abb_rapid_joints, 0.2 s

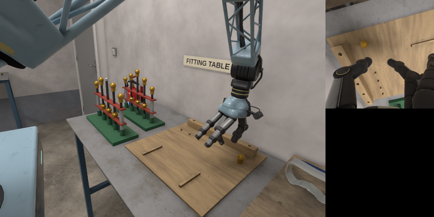R joints 4 46 17 90 -15 49 -152, 777 102 114, -6 1 -100, -98 17 6, 42, tips 0 -34 176, 30 125 157, 0 32 178, -30 125 157. Torso joints 575. Camera 219 -256 466, 52 78 -36, 84 -54 4
MoveAbsJ [3.6,46.4,16.8,89.8,-14.6,49.4,-151.9], vmax, fine, tool0;
g_MoveTo 42.5;
Set_thumb [0.0,-33.8,176.1];
Set_index [30.3,124.7,156.6];
Set_middle [0.0,31.9,177.9];
Set_ring [-30.3,125.0,156.7];
Set_torso [575.3];

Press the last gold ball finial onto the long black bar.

MoveAbsJ [5.2,50.6,16.2,84.4,-15.3,50.2,-154.5], vmax, fine, tool0;
g_MoveTo 42.7;
Set_thumb [0.0,-34.4,175.8];
Set_index [30.3,124.7,156.7];
Set_middle [0.0,32.5,178.3];
Set_ring [-30.3,125.3,156.9];
